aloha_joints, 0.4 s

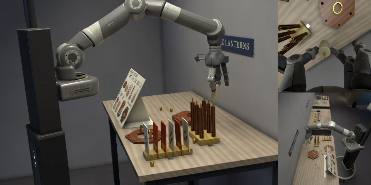R joints 10 53 -26 66 1 78 -88, 693 -285 216, 0 0 -100, 87 50 0, 32, tips 0 -29 175, 30 95 176, 0 26 177, -30 95 176. Torso joints 852. Base. Camera -483 -1592 614, 48 85 -23, 86 -50 -6
[0.178, 0.930, -0.456, 1.147, 0.016, 1.355, -1.539, 0.21, 0.000, -0.029, 0.175, 0.030, 0.095, 0.176, 0.000, 0.026, 0.177, -0.030, 0.095, 0.176, 0.852, 0.000, 0.000, 0.000]

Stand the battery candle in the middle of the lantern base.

[0.021, 0.893, -0.442, 1.325, 0.080, 1.186, -1.380, 0.11, 0.000, -0.015, 0.171, 0.030, 0.095, 0.176, 0.000, 0.006, 0.170, -0.030, 0.095, 0.176, 0.852, 0.000, 0.000, -0.001]
